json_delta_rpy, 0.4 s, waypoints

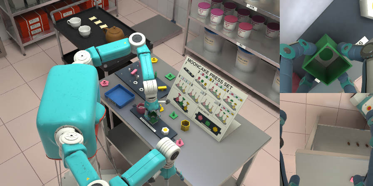R 431 -391 214, 0 0 -100, 0 100 0, 126, tips 0 -73 123, 72 0 123, 0 72 123, -72 0 123. L 419 89 57, 9 -8 -99, 61 -79 12, 40, tips 0 28 122, 26 0 122, 0 -26 122, -27 0 122. Base. Camera 313 -1009 1339, 2 71 -71, 100 -4 -1

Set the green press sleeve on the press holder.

{"right": {"position": {"x": 0.3, "y": -0.1, "z": -0.2}, "thumb": {"thumb_x": 0.0, "thumb_y": 0.1, "thumb_z": 0.0}, "index": {"index_x": -0.1, "index_y": 0.0, "index_z": 0.0}}, "left": {"position": {"x": 0.2, "y": -0.2, "z": -13.5}, "grip": 0.21, "thumb": {"thumb_x": 0.0, "thumb_y": -2.5, "thumb_z": -0.5}, "index": {"index_x": -4.5, "index_y": 0.0, "index_z": -1.0}, "middle": {"middle_x": 0.0, "middle_y": 4.0, "middle_z": -1.0}, "ring": {"ring_x": 4.5, "ring_y": 0.0, "ring_z": -1.0}}}
